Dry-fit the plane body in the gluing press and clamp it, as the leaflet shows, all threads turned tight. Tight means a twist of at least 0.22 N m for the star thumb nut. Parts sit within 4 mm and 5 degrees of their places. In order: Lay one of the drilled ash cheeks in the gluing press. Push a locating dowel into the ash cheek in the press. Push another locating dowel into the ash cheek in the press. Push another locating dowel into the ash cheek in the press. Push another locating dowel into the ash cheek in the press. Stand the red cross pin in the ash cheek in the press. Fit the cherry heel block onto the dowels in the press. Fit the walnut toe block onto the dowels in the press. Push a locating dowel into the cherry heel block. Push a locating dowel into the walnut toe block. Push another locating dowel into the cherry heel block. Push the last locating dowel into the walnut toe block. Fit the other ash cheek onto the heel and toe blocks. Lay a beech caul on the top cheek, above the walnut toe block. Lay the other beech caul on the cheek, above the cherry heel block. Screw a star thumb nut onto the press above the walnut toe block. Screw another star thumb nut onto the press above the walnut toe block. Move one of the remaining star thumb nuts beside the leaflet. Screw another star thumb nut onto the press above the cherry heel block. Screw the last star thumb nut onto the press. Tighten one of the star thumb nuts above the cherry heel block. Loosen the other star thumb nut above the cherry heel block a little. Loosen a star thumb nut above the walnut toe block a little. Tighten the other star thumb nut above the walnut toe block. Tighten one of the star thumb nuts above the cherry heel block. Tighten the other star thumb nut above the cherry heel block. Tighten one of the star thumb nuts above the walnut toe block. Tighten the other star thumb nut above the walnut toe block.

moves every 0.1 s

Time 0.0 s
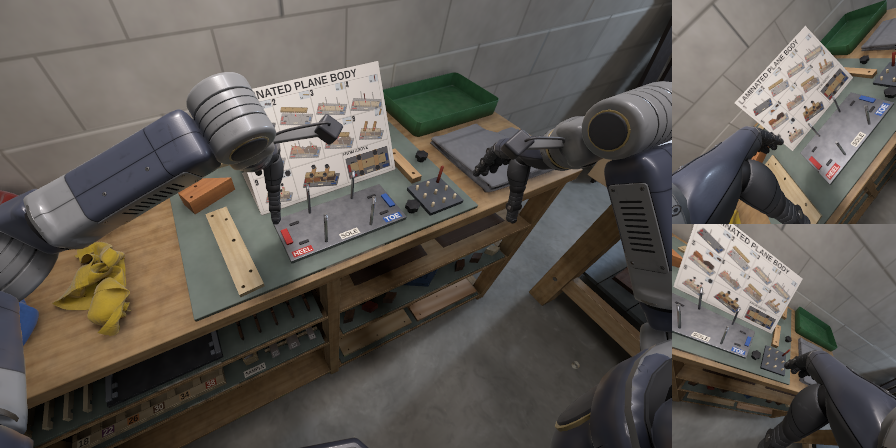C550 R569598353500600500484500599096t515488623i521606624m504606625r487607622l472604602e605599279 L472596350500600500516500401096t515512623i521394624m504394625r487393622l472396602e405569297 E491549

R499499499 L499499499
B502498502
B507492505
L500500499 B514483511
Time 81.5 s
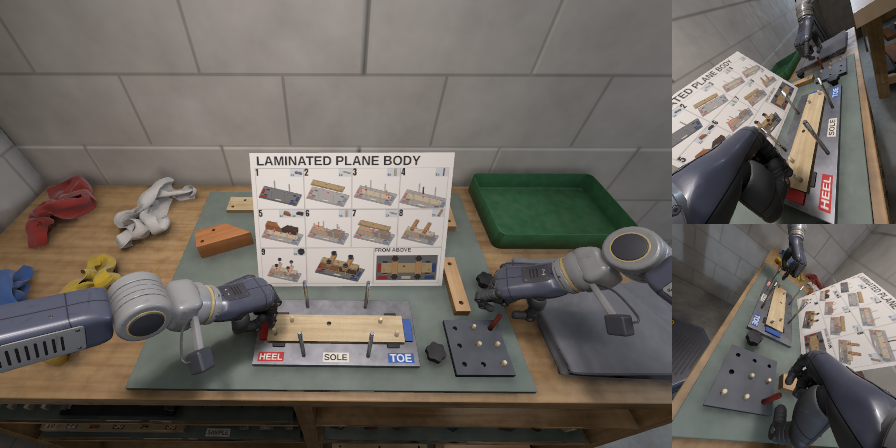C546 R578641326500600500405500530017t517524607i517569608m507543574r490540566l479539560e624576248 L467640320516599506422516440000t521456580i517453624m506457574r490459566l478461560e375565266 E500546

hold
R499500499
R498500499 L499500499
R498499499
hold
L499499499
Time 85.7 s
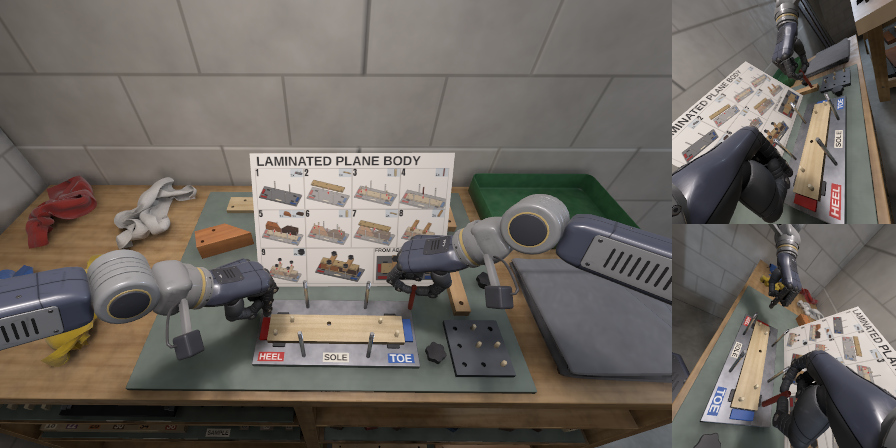C546 R529624327497600502406497534000t518535606i521554608m507545563r490543556l478542551e618561275 L467628320516599506422516440000t521456580i517453624m506457574r490459566l478461560e374556265 E500546

R448513499501501502500e474498543
R450518499
R453519499
R457517499501502501500
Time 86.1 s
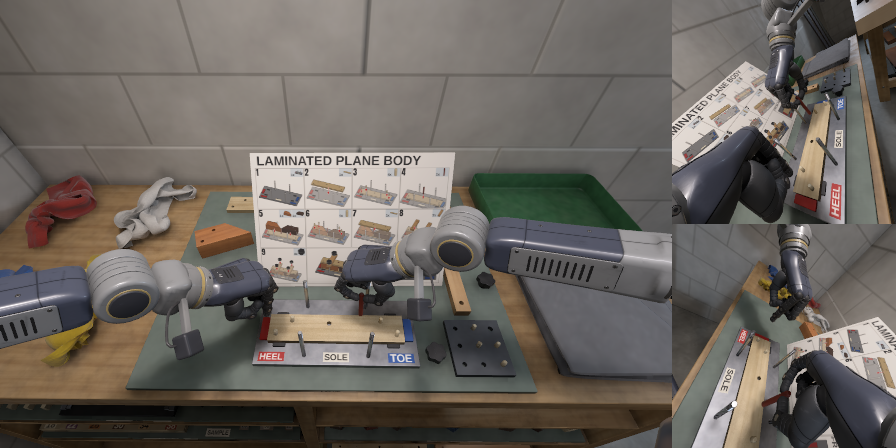C546 R507631327496600502406496534000t518535606i521554608m507545563r490543556l478542551e605561294 L467628320516599506422516440000t521456580i517453624m506457574r490459566l478461560e375555265 E500546

R465514499e473508525
R474512498e478508518
R485511499500500501500e487508510
R494511498500500501500
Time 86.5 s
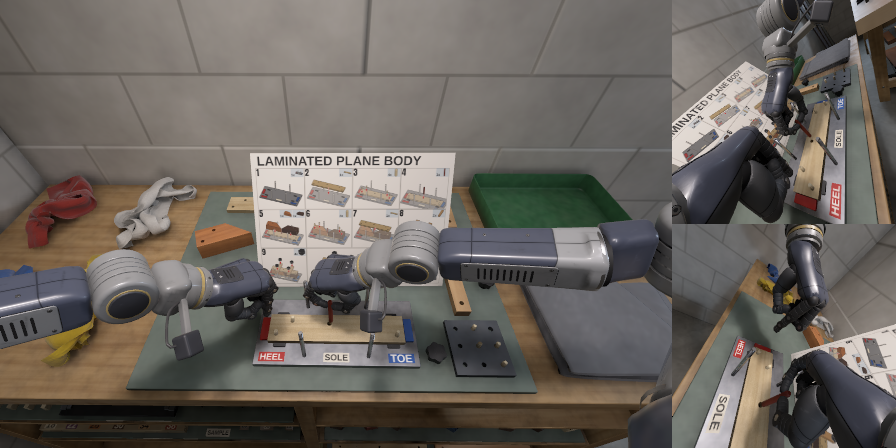C546 R495636327495600503407495535000t518535606i521554608m507545563r490543556l478542551e596565302 L467628320516599506422516440000t521456580i517453624m506457574r490459566l478461560e375555265 E500546

R499506499
hold
R501500499
hold
hold
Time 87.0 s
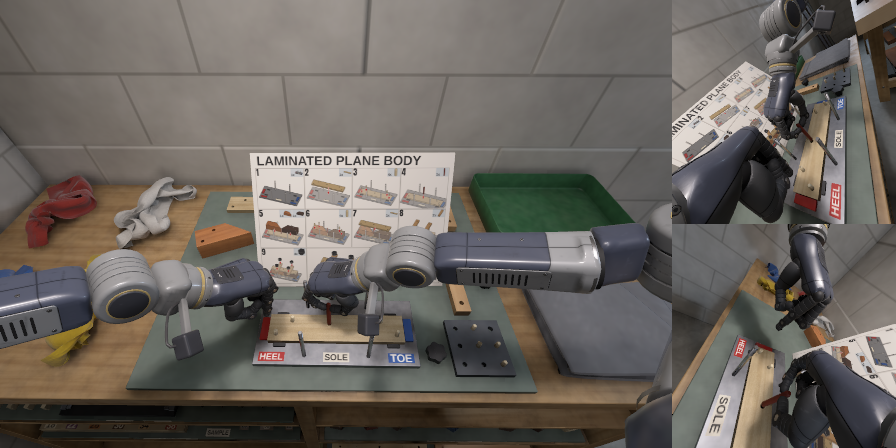C546 R494638327495600503407494536000t518535606i521554608m507545563r490543556l478542551e595566302 L467628320516599506422516440000t521456580i517453624m506457574r490459566l478461560e375555265 E500546

hold
hold
R501499499
Rt502506497i500492494
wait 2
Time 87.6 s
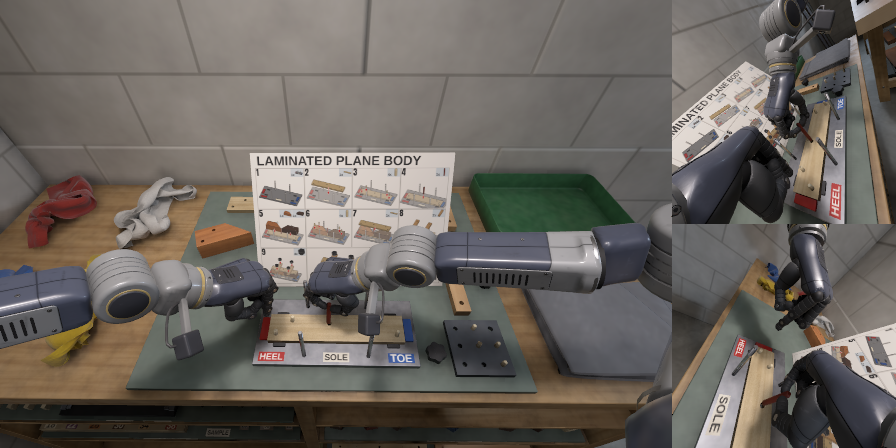C546 R494638327495600503407494536000t519535606i519554608m507545563r490543556l478542551e595566302 L467628320516599506422516440000t521456580i517453624m506457574r490459566l478461560e375555265 E500546

R501500499502500500500
R500501498504500500500
R500501498504500500500
R500500498503500500500
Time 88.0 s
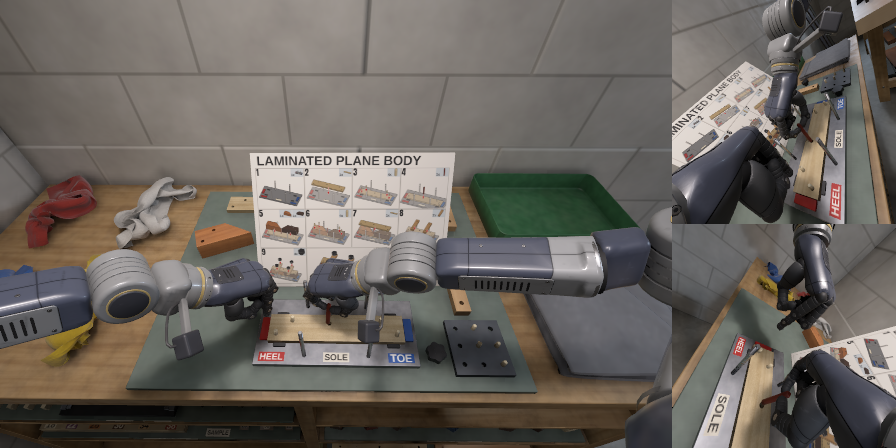C546 R494639327495600507407492535000t519534606i519554608m507545563r490543556l478542551e595567302 L467628320516599506422516440000t521456580i517453624m506457574r490459566l478461560e375555265 E500546

R501502499
R501503499
R501504499
R500504499
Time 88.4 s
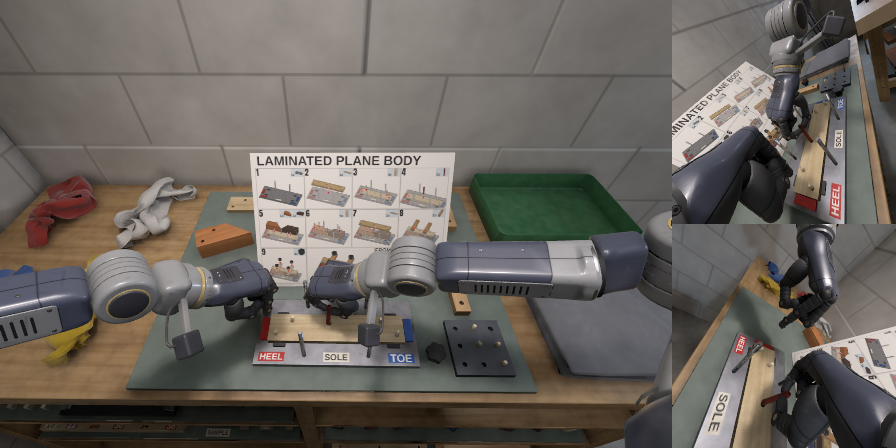C546 R494640327495600508407492535000t519534606i519554608m507545563r490543556l478542551e596569301 L467628320516599506422516440000t521456580i517453624m506457574r490459566l478461560e375555265 E500546

hold
hold
hold
R501503499
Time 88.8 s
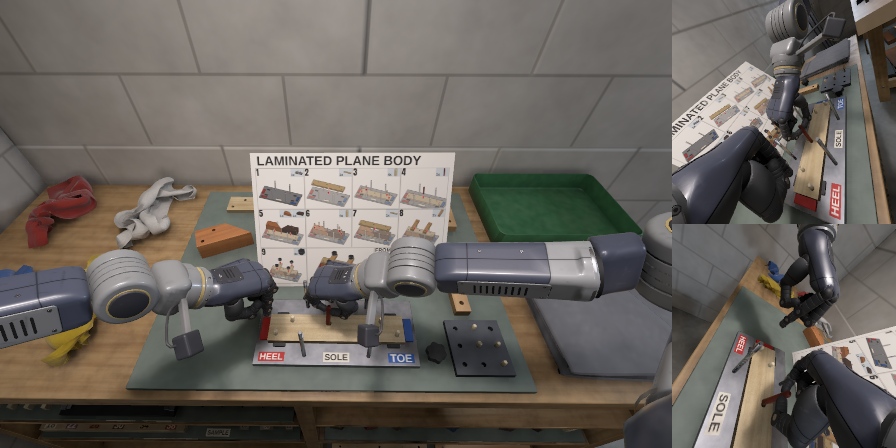C546 R494641327495600508407492535000t520534606i519553607m507545563r490543556l478542551e595569301 L467628320516599506422516440000t521456580i517453624m506457574r490459566l478461560e375555265 E500546

R501505499
R501506499
R500505499
R500503499
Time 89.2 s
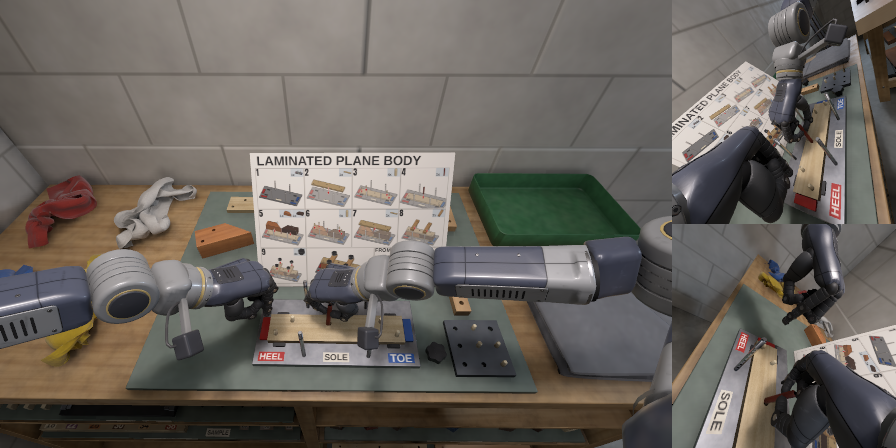C546 R494643327495600508407492535000t520534606i519553607m507545563r490543556l478542551e595571301 L467628320516599506422516440000t521456580i517453624m506457574r490459566l478461560e375555265 E500546

hold
hold
R500498498
R500496498501500499500
R500497499502500497500t499507497
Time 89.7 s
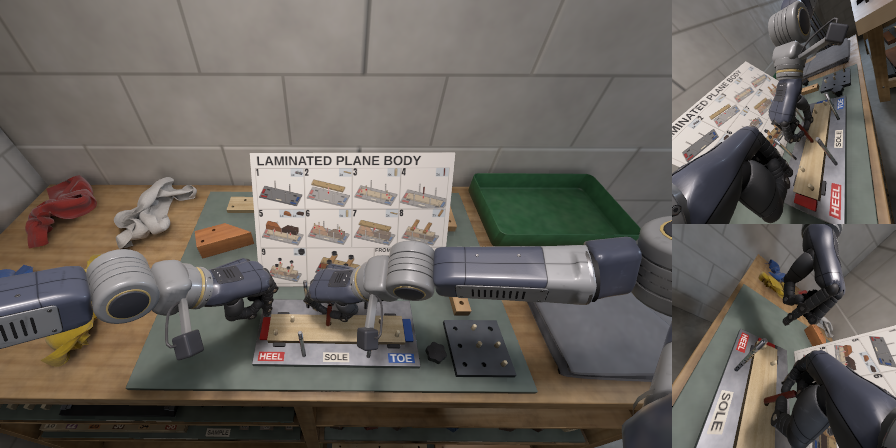C546 R494642327495600508407492535000t520534606i519553607m507545563r490543556l478542551e595571301 L467628320516599506422516440000t521456580i517453624m506457574r490459566l478461560e375555265 E500546

R500498499502500496500
R499499499502500495500
R499499499502500495500
hold
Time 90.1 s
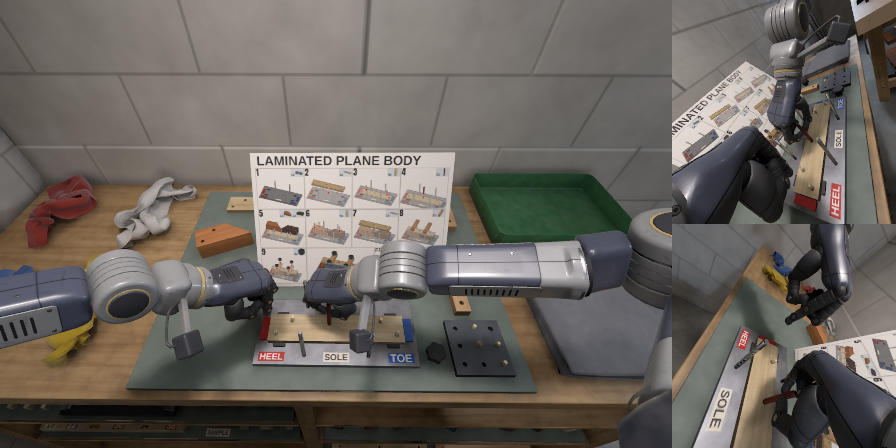C546 R494642327502599511406498535000t519534607i519553607m507545563r490543556l478542551e593570303 L467628320516599506422516440000t521456580i517453624m506457574r490459566l478461560e375555265 E500546

hold
hold
hold
R501500500
hold
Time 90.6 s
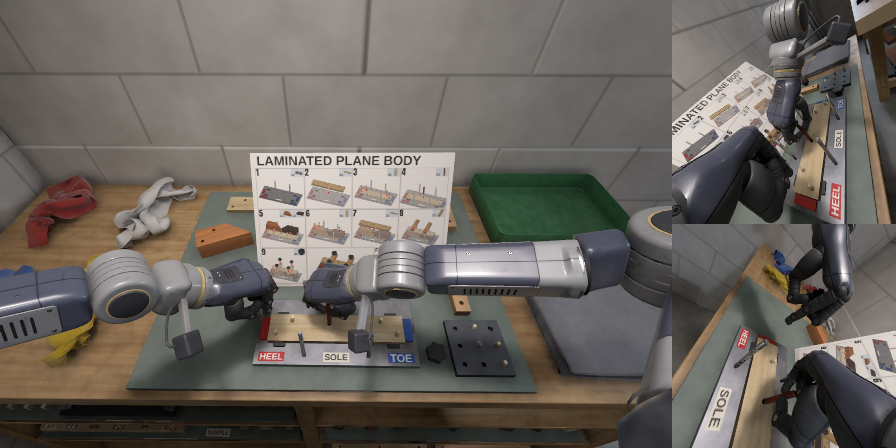C546 R494642327503599511406498535000t519534607i519553607m507545563r490543556l478542551e592570304 L467628320516599506422516440000t521456580i517453624m506457574r490459566l478461560e375555265 E500546

R500501499
R500502499
R501503499
R501503499
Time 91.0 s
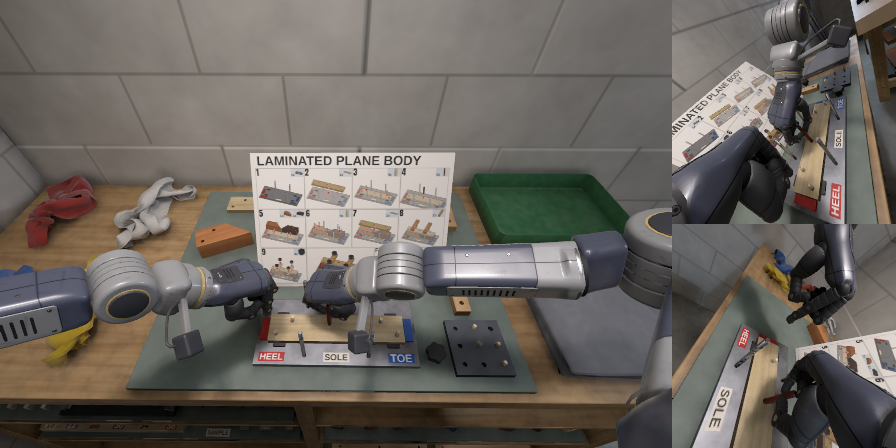C546 R494643327503599511406499535000t519534607i519553607m507545563r490543556l478542551e592570304 L467628320516599506422516440000t521456580i517453624m506457574r490459566l478461560e375555265 E500546

R501503499
R500502499e497498502
R500501499
hold
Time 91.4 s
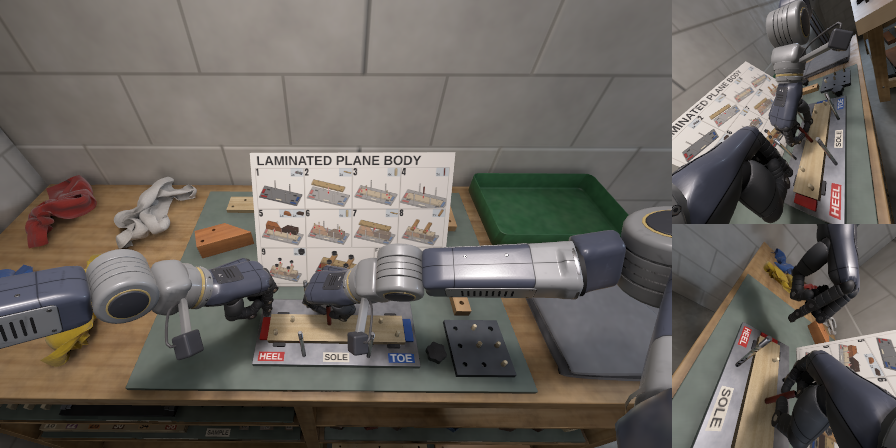C546 R494644327503599511406499535000t519534607i519553607m507545563r490543556l478542551e592570304 L467628320516599506422516440000t521456580i517453624m506457574r490459566l478461560e375555265 E500546

hold
R501501498
R501503498
R501504498
R501504499
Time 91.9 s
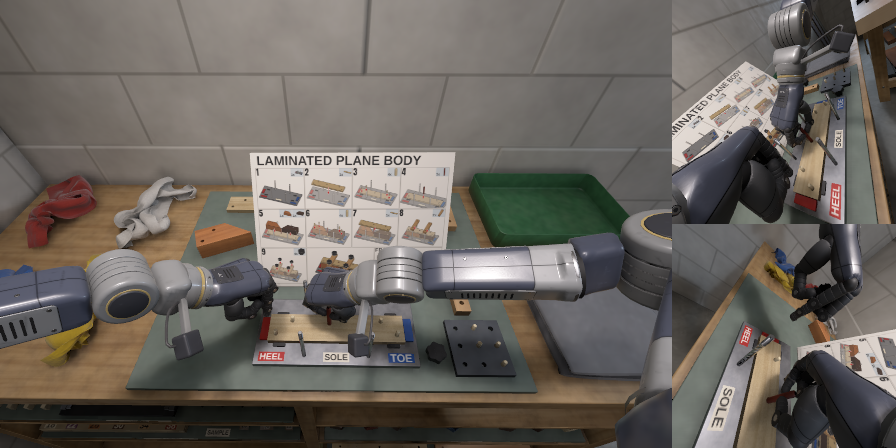C546 R494645327503599511406498535000t519534607i519553607m507545563r490543556l478542551e592571304 L467628320516599506422516440000t521456580i517453624m506457574r490459566l478461560e375555265 E500546

hold
R501501499
hold
hold
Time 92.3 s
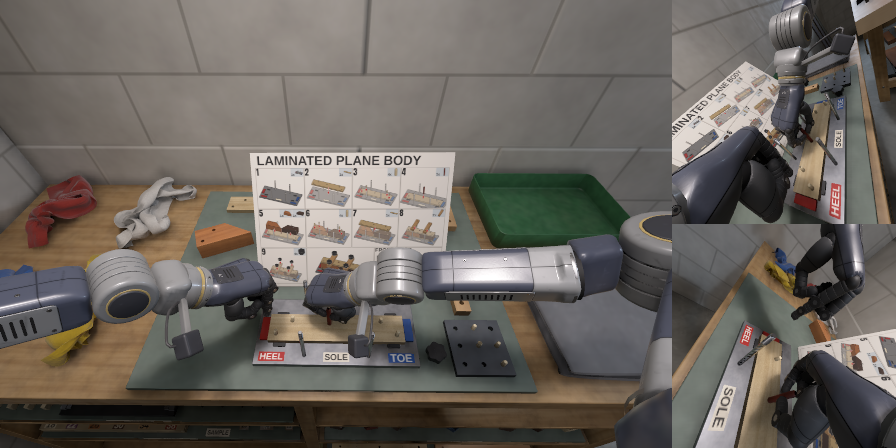C546 R494646327503599511406498535000t519534607i519553607m507545563r490543556l478542551e592571304 L467628320516599506422516440000t521456580i517453624m506457574r490459566l478461560e375555265 E500546

Lt500500502i500496501m500500501
Lt499502517i498482504m499499510r500501505l500500501
Rt499507496i501493496 Lt497519538i498463504m498487533r499498526l500503514
Lt495542539i501455501m498459546r497472551l498490538
Lt495551523i504463497m498446537r496444548l494457545
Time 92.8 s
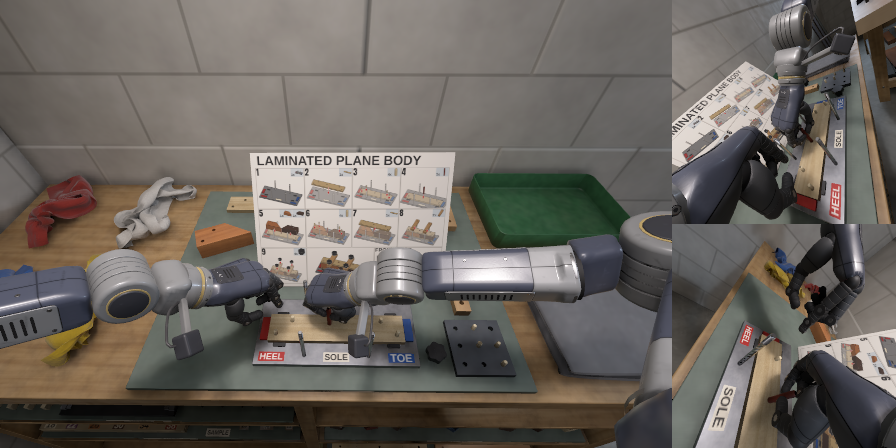C546 R494646327503599511406498535000t518534607i519553607m507545562r490543556l478542551e592571304 L467628320516599506422516440028t518474618i516420629m504442610r489456597l478464579e375555265 E500546

Lt498533506i504476496m500459515r499444525l494436525
R501501499 Lt499516499i503487497m500480502r500462503l496449503
Lt500507498i502491497m500488499l500479495
Li501496499r500492499l500492496
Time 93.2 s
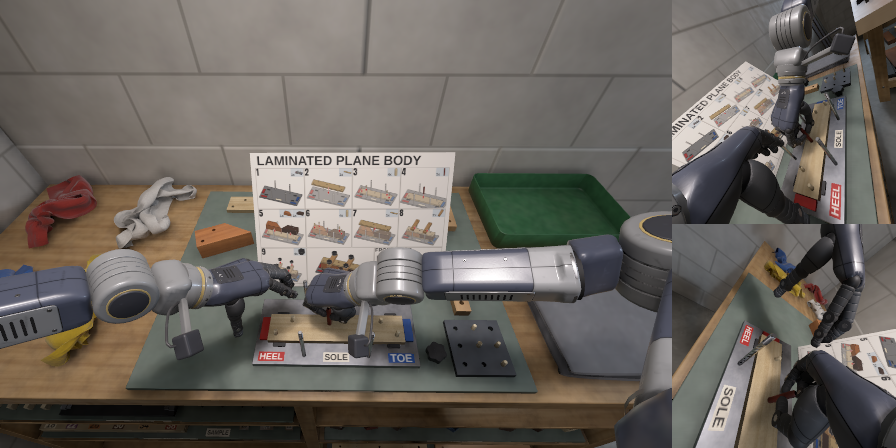C546 R494646327502599511406498535000t518534607i519553607m507545562r490543556l478542551e592572304 L467628320516599506422516440095t515509624i520397625m504401625r487398622l472400605e375555265 E500546

Lm500495500
hold
hold
hold
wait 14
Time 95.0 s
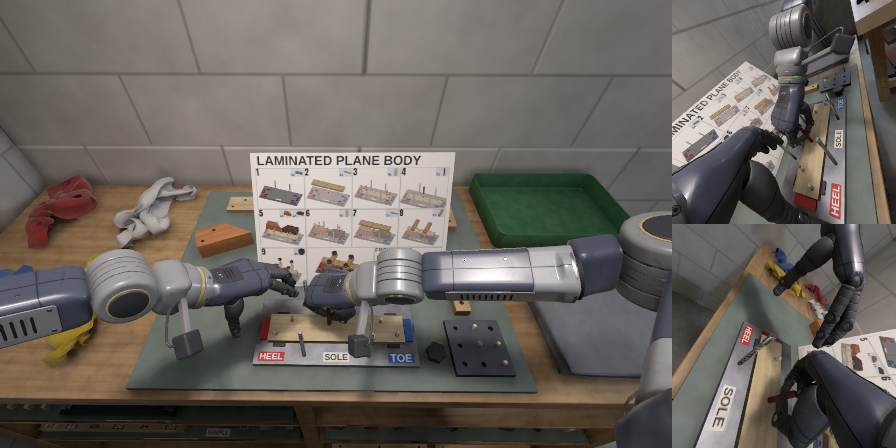C546 R494646327502599511406498535000t518534607i519553607m507545562r490543556l478542551e592571304 L467628320516599506422516440096t515512623i521394624m504394625r487393622l472396603e375555265 E500546

Rt499505497i501495498 L495500506500495500500t500489502i500508501m500505500r500505500l500504502
Rt500502499i501498499 L489500514499489501500i500514501m500512500r500512500l501509505
Rt500499500i500501500 L481500523498483501500i500509501m500512500r500511500l500509504
R501500499t500497500i499502499 L476500530497478502500t500495500i500504500m500505500r500504500l500504502
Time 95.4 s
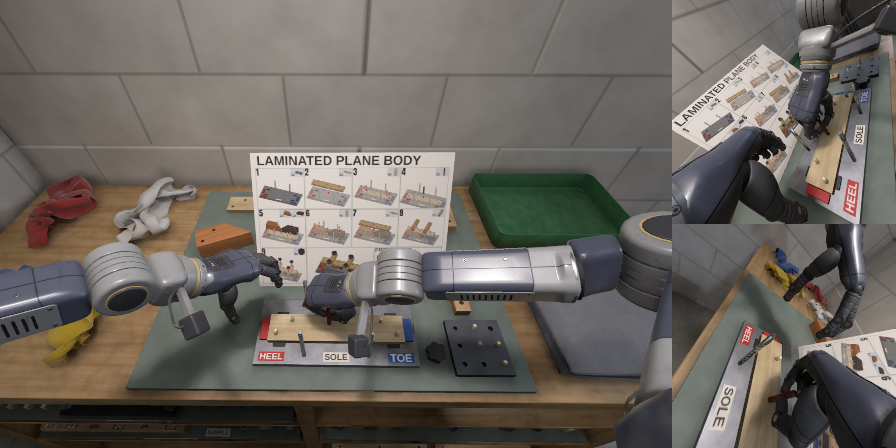C546 R494646327503599511406498535001t519533606i519554607m507545562r490543556l478542551e592572304 L460628328514599506435514425080t515501625i521406626m504405625r487405622l472406607e374557264 E500546

R500492499t500496500i499504500 L472501534497475502500i500502500m500504500r500504500l500501501
R501482499t500495500i499505500m500500501 L470500537498473502500t500497500m500503500
R505477499500502500500t499495500i499509500m500499505r500499502l500499501 L470501538497473502500t500497500e504515511
R511477499500505500500t499498500m500498507r500498506l501498505 L471503538497474502500t499500500i500499500m500500499e507512517
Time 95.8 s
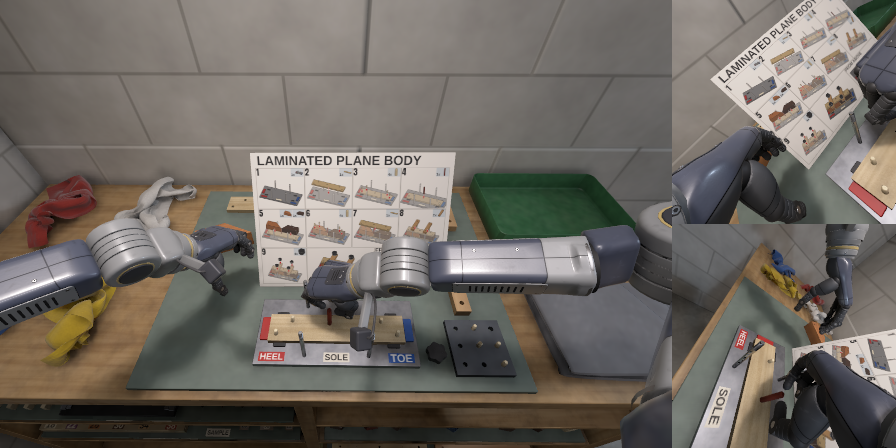C546 R496638327503599511407499537011t518527606i518562607m507544566r490542557l478541552e593568303 L447629345509599505469508405074t515498625i521409626m504408625r487408622l472407608e375564266 E500546

R521481499499510501500i499505500m500498508r500499504l500498504 L472506539498475503500t500495500i500502500m500501500e509512521
R531486499499516501500m499500506r500497504 L473508539498476503500t499500500i500501500e511510524
R540487499499520502500t500501500m499501504r500498504l501498503 L474510539498477502500t500501500e513508526
R546485500498523502500l501499503 L475511539498478502500i500499500
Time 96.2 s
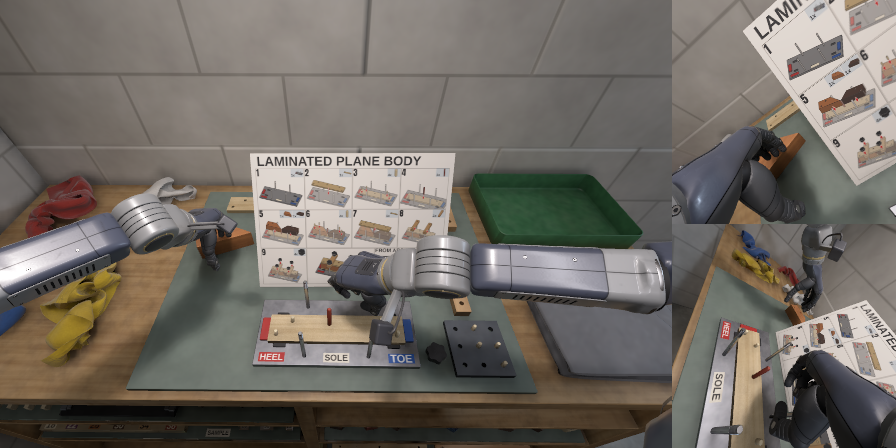C546 R510632327503600509420497559012t518528606i517566607m506544573r490539563l479538557e604566294 L435634362504600504504504400073t515497625i521409626m504409625r487408622l472407608e379568275 E500546

R549484500498524502500e531494464 L476513538498480502500
R549484500498524502500m500500501r500501501l500500501 L478513536498482502500
R549484500498524501500r500501501l500500501 L481511532499485502500
R549484499498524501500r500501501 L484509526499487501500
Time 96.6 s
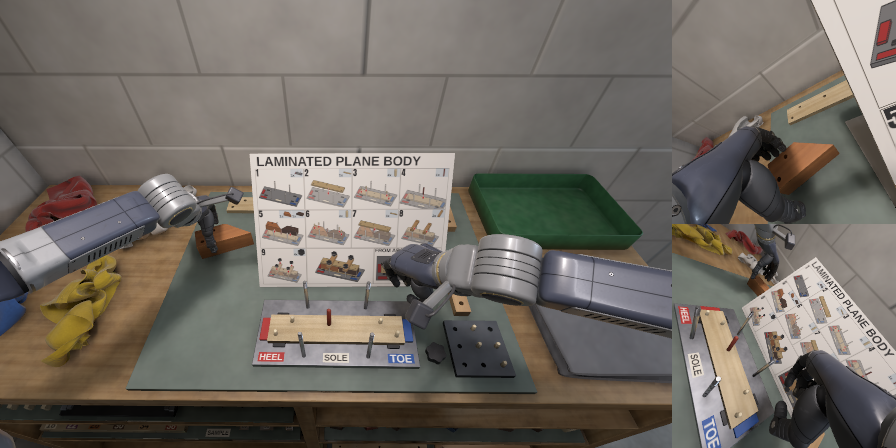C546 R529626327503600505443497582012t518528606i517566607m506543574r490540565l479538558e617564277 L426639376501600501527501404074t515498625i521409626m504409625r487408622l472407608e386572286 E500546

R549484499499523501500l500501501e518489461 L488507518500491501500e513502516
R549485499499522501500r500500501e515485461 L492504512500494501500
R549486498498520501500 L496501506
R549486497498518501500 L499500501500499500500
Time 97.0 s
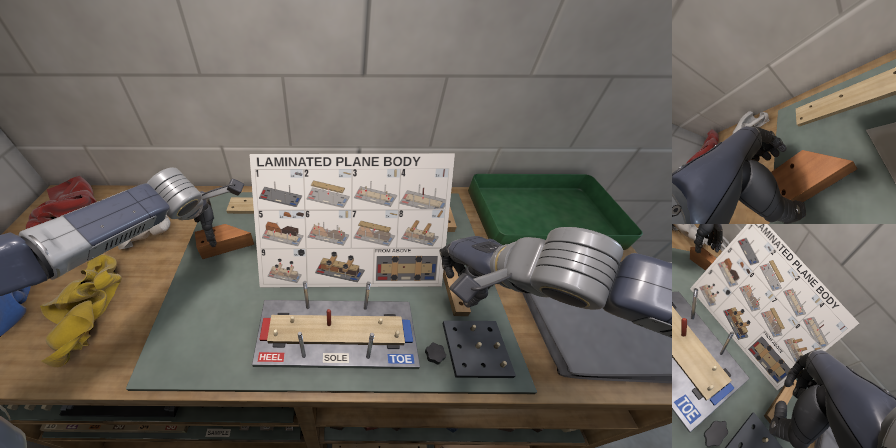C546 R553619327502600502476499597011t518528606i517566607m506543574r490540566l478539559e624559259 L422641382500600500537500407074t515498625i521409626m504409625r487408622l472407608e390572291 E500546

R550488495499515501500
R550489494499512501500e503487455
R550489494499509500500
R549490493500507500500
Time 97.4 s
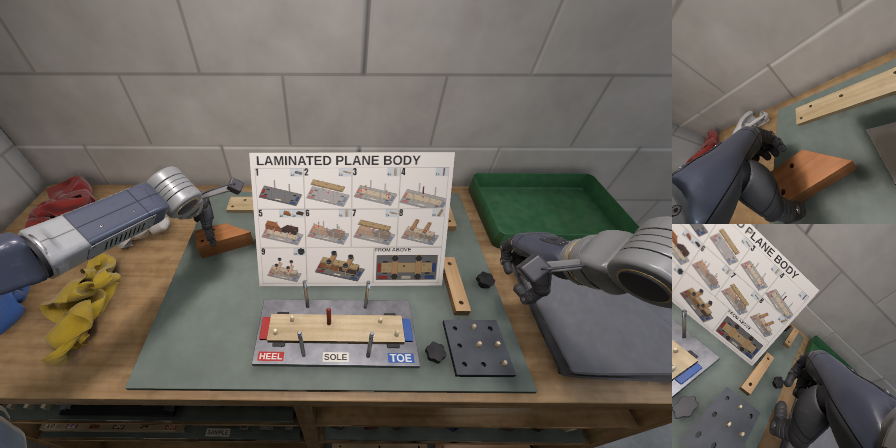C546 R575613325501600500493500600011t518528606i517566607m506543574r490540566l478539559e625553239 L422641382500600500537500407074t515498625i521409626m504409625r487408622l472407608e390572291 E500546

R545491493500505500500
R540493493500504500500e495495472
R531494494500503500500
R523496495500502500500
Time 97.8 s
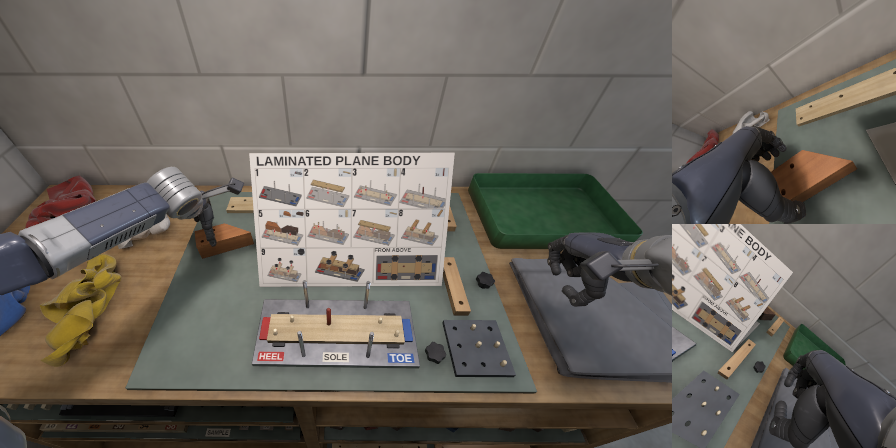C546 R591611322500600500499500600011t518528606i517566607m506543574r490540566l478539559e623552225 L422641382500600500537500407074t515498625i521409626m504409625r487408622l472407608e390572291 E500546

R512498497
R504499499500501500500
hold
hold
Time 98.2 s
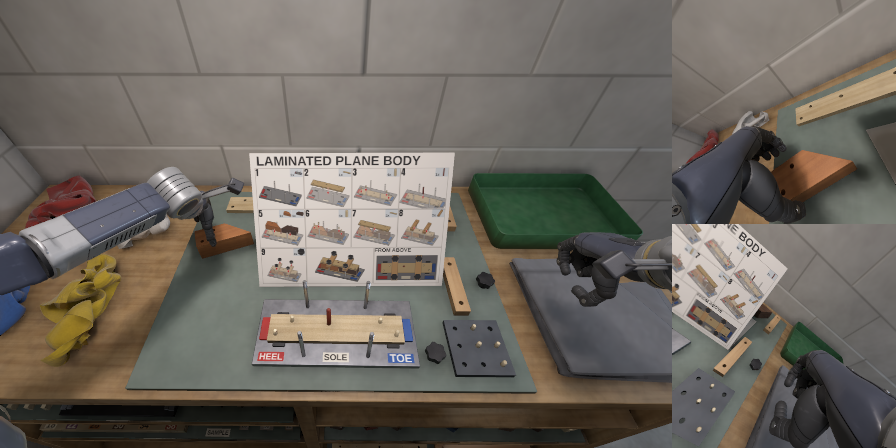C546 R593611322500600500500500600011t518528606i517566607m506543574r490540566l478539559e623553223 L422641382500600500537500407074t515498625i521409626m504409625r487408622l472407608e390572291 E500546

hold
hold
R498500498
L499499499
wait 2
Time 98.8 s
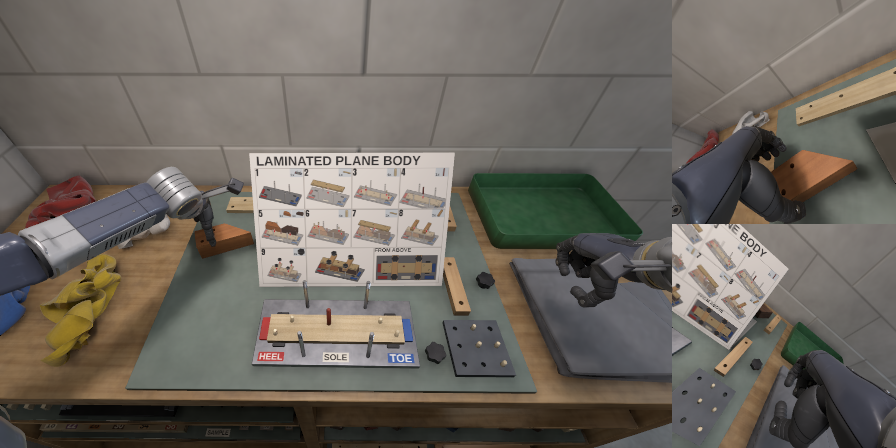C546 R593611322500600500500500600011t518528606i517566607m506543574r490540566l478539559e623553223 L422641382500600500537500407074t515498625i521409626m504409625r487408622l472407608e390572291 E500546

hold
L499508499t500496500i500504500m500505500r500504500l500509502
L498516499
L499518499t500496500i500504500m500505500r500504500l500507501
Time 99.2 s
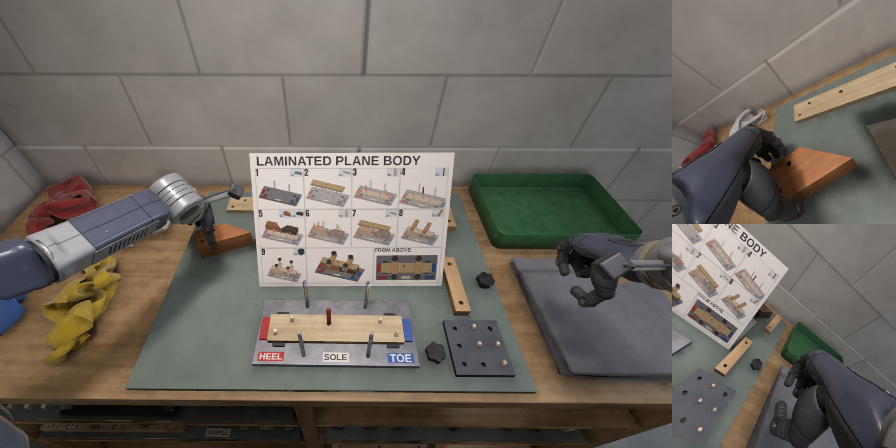C546 R593611322500600500500500600011t518528606i517566607m506543574r490540566l478539559e623553223 L421645382500600500537500407067t515495625i521412626m504413625r487411622l472415609e391574291 E500546

L500514500t500496500i500504500m500505500r500505500l500504500
L500508499i500504500m500505500l500504500
Lt500496500i500504500m500505500r500505500l500504500
Lt500496500i500504500m500505500r500505500l500504500
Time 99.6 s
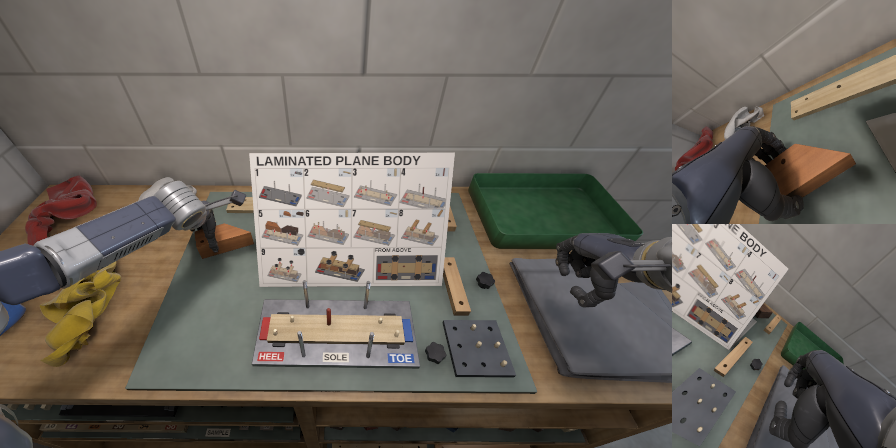C546 R593611322500600500500500600011t518528606i517566607m506543574r490540566l478539559e623553223 L421648382500600500537500407057t515490625i521417626m504419625r488417622l472420609e391577291 E500546

Lt500496500i500505500m500505500r500505500l500504500
Lt500496500i500505500m500501500r500505500l500504500
Lt500501500i500505500r500505500l500504500
Lt500490499i500505499m500504499r500505500l500501500
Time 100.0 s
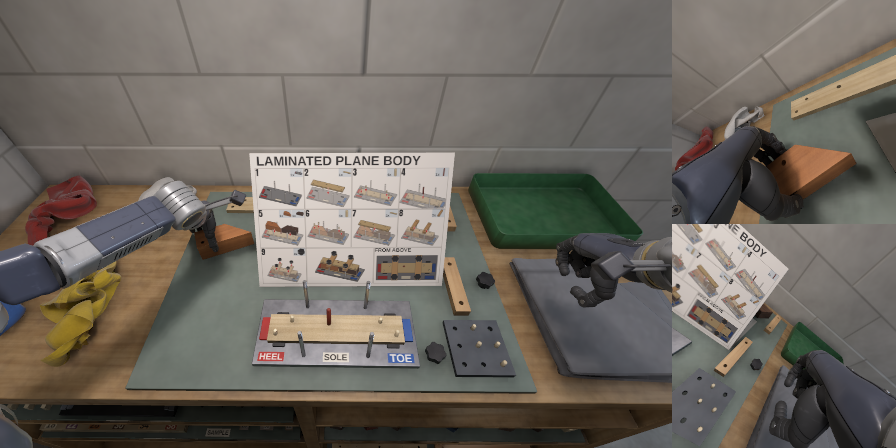C546 R593611322500600500500500600011t518528606i517566607m506543574r490540566l478539559e623553223 L421648382500600500537500407054t515490625i521422626m504421626r488423622l472425609e391577291 E500546

Lt502465492i500517497m500510498r500504499
Lt505444479i500527493m500515496r500507498
Lt506440473i499531491m501517495r501509498
L500497499t506440472i499535489m501521494l500502500
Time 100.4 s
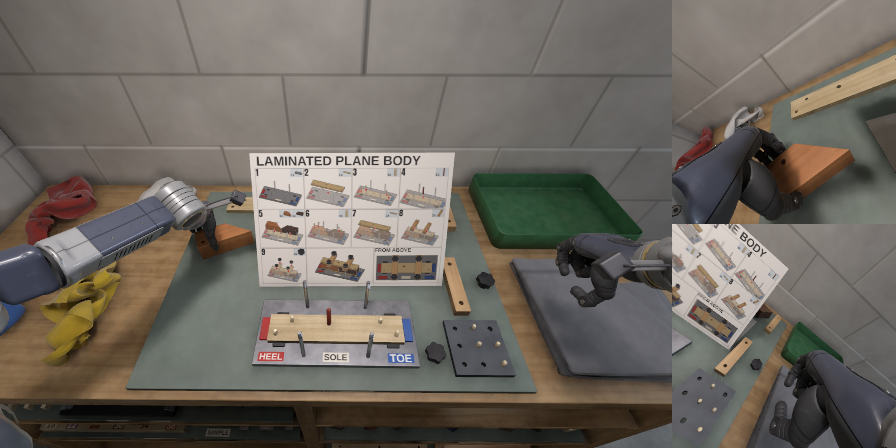C546 R593611322500600500500500600011t518528606i517566607m506543574r490540566l478539559e623553223 L421648382500600500537500407049t517486624i520422625m504422625r487423622l472424609e391577291 E500546

L500494499l501504500
L499490499
L499489499t504441471l501503500
L500491499
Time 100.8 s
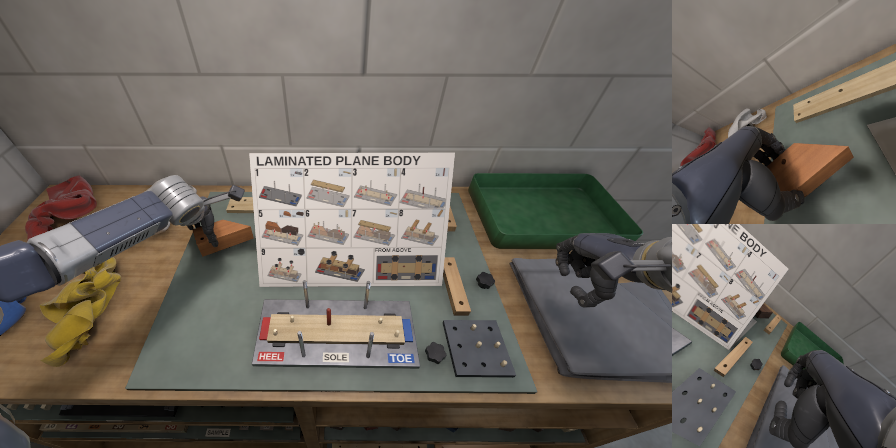C546 R593611322500600500500500600011t518528606i517566607m506543574r490540566l478539559e623553223 L421645382500600500537500407048t519486625i519422625m504423625r488424621l472427610e391576291 E500546

hold
Lt502441471
hold
L500500499t500451482i501528493m501516496r500506499
Lt499482497i500510499m500505499r500502500l500501500
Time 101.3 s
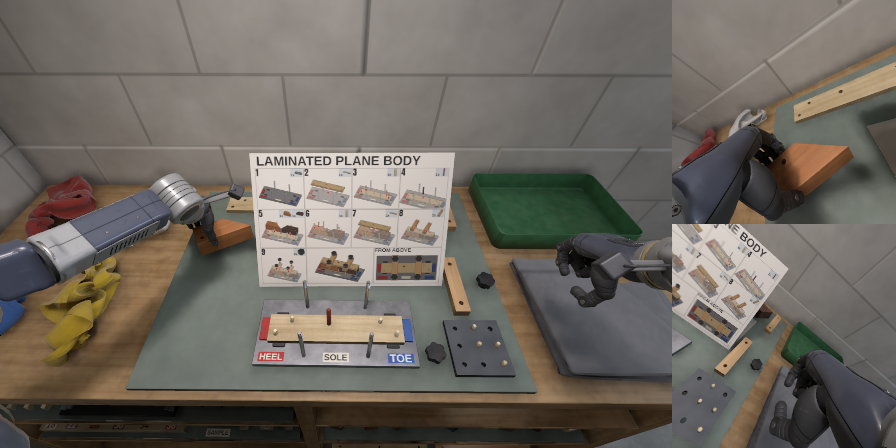C546 R593611322500600500500500600011t518528606i517566607m506543574r490540566l478539559e623553223 L421644382500600500537500407049t519486625i520422625m504423625r487424622l472427610e391575291 E500546

Lt500501500i500499500m500499500r500499500l500499500
Lt500502500i499498500m500498500r500498500l500497500
Lt500502500i499497500m500497500r500496500l500496500
Lt500502499i500496500m500496500r500496500l500495500
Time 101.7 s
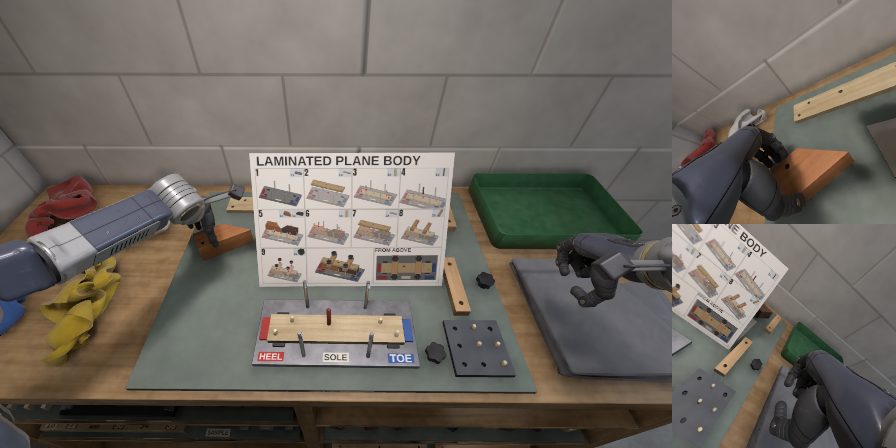C546 R593611322500600500500500600011t518528606i517566607m506543574r490540566l478539559e623553223 L421645383500600500537500407055t519490625i519419626m504421626r487422622l472424610e391575291 E500546

Lt499510499i501489500m500489500r500489500l500487500
Lt498511500i501487500m500487500r500487500l500484498
Lt497507500i501492500m500492500r500491500
Lt498501500i501500499
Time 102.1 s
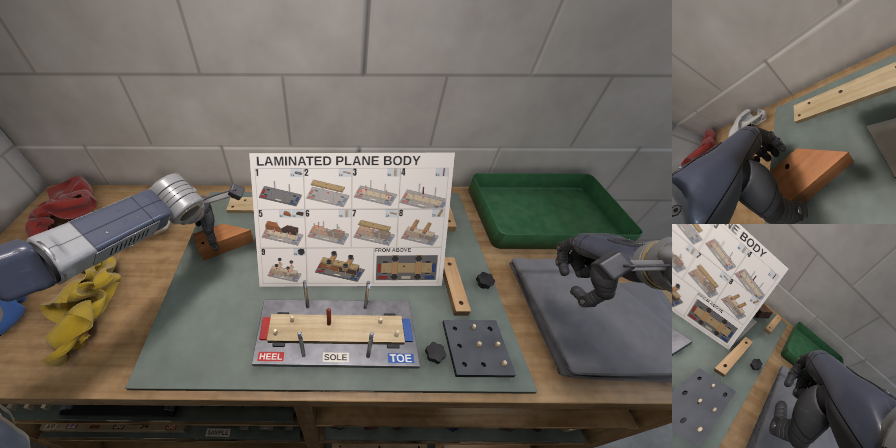C546 R593611322500600500500500600011t518528606i517566607m506543574r490540566l478539559e623553223 L421644383500600500537500407076t517499624i520407626m504409626r487410622l472409609e391575291 E500546

L499499499t498498500i501502500m500501500
L499495499e500493502
L499491499e499492501
L500489499
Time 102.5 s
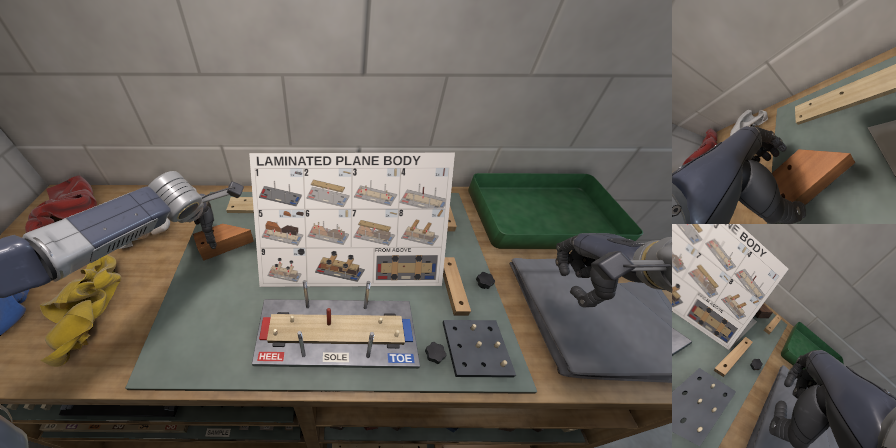C546 R593611322500600500500500600011t518528606i517566607m506543574r490540566l478539559e623553223 L421643383500600500537500407075t515498624i521408626m504409626r487408622l473409609e391573291 E500546

L500489498
L500492498
hold
hold
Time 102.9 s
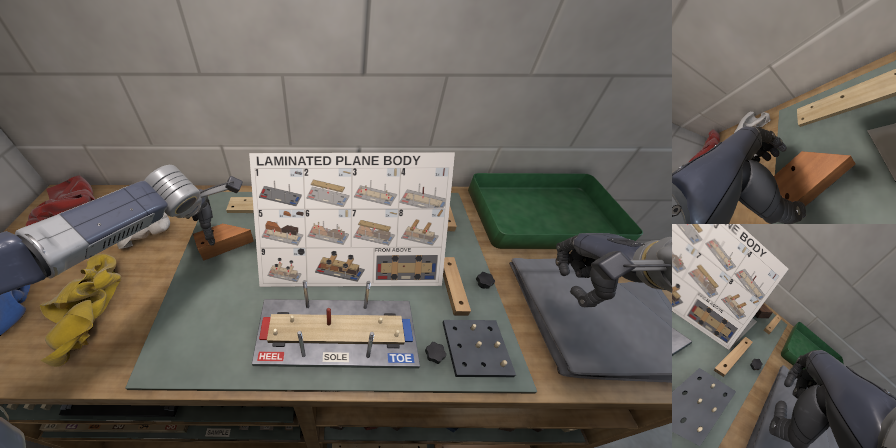C546 R593611322500600500500500600011t518528606i517566607m506543574r490540566l478539559e623553223 L421640382500600500537500407074t515498624i521408626m504409626r487408622l473409608e390572291 E500546

hold
L499504499500496500500t500494500i500504500m500505500r500504500l500505501
L499508498500492501500l500505501
L499513497500491501500t500494500i500504500m500505500r500504500l500503500
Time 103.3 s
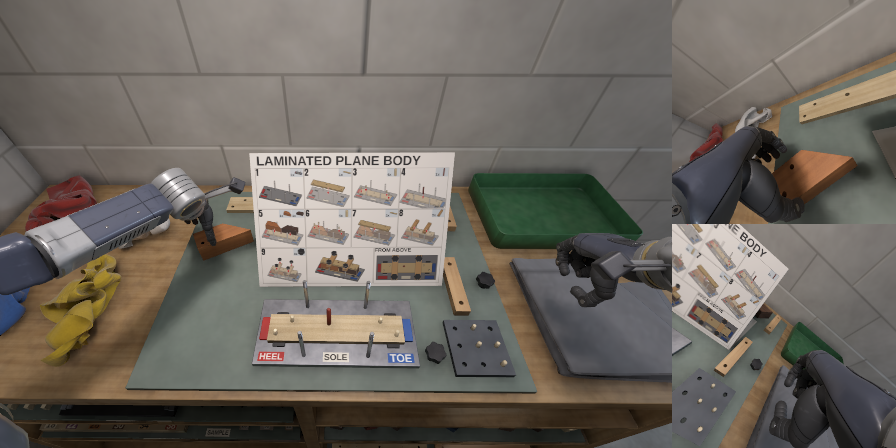C546 R593611322500600500500500600011t518528606i517566607m506543574r490540566l478539559e623553223 L421642382500600500544500410065t515493624i521412626m504413626r487412622l473416611e391573292 E500546

L500516498500493500500t500495500i500504500m500505500r500505500l499499499
L499515498t500495500i500504500m500505500r500505500l499497498
L499511499t500495500i500504500m500505500r500505500l499495498
L500506499t500496500i500504500m500505500r500505500l499492498
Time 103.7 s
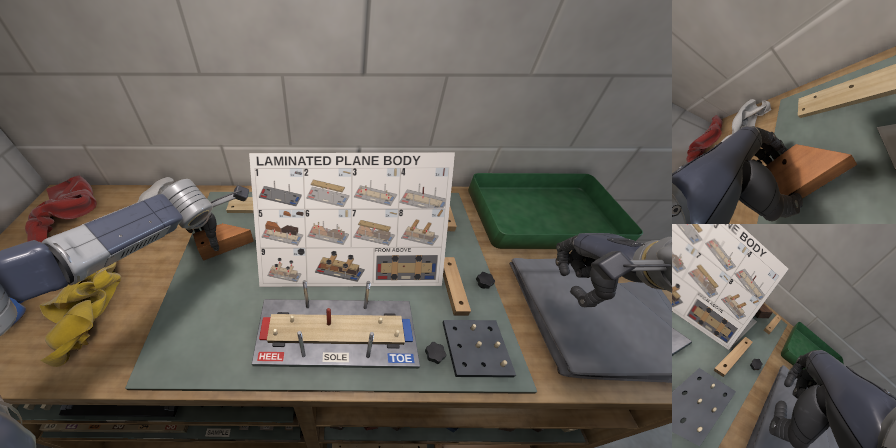C546 R593611322500600500500500600011t518528606i517566607m506543574r490540566l478539559e623552223 L421648382500600500548500412055t515488624i521417626m504419626r487418622l473416611e393577293 E500546

Lt500501500i500504500m500506500r500505500
Li500505500m500500499r500505500
Li500505500r500500499
Li500505500r500499500
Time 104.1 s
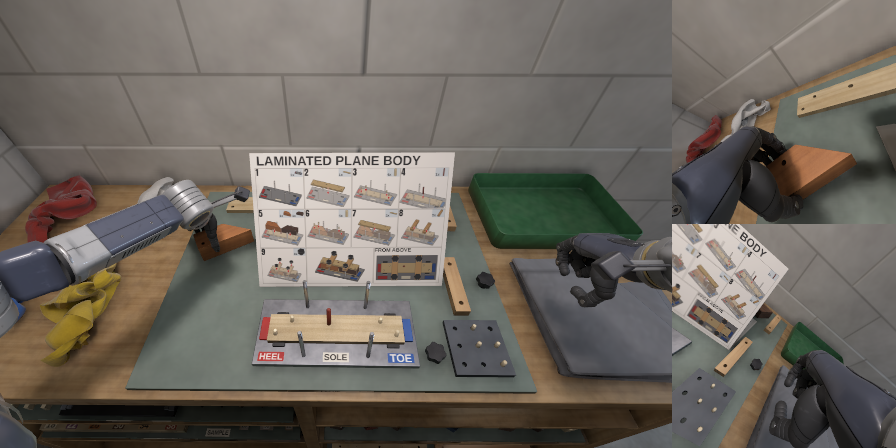C546 R593611322500600500500500600011t518528606i517566607m506543574r490540566l478539559e623553223 L421648382500600500548500412055t515490624i521421626m504420625r487422622l472410609e393577293 E500546

Lt500490500m500503500r500501500
L499497499t502471495i499513498m500509499r500503500l500501500
L499495499t504455487i499522494m500513497r500506499l500502501e499495500
L499491499501499500500t504452484i499526493m501513497r501507499l500502501e499493501
